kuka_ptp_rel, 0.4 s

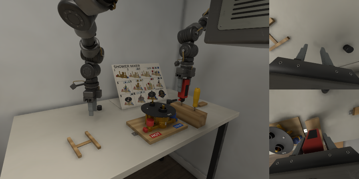R joints 89 21 -120 116 -63 -13 1, 414 -164 168, 0 0 -100, 1 -100 0, 58. L joints 78 21 -126 59 -49 9 8, 594 296 62, 0 -1 -100, 81 -59 1, 44. Torso joints 917. Base. Camera -74 506 386, 79 -54 -29, -56 -83 4

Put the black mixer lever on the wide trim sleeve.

R: PTP_REL {A1 2.89, A2 0.23, A3 0.61, A4 2.45, A5 -0.91, A6 2.00, A7 2.10}
L: PTP_REL {A1 -0.23, A2 -0.05, A3 -0.04, A4 -0.21, A5 0.19, A6 -0.02, A7 -0.07}
SET_torso({t1 2.1})
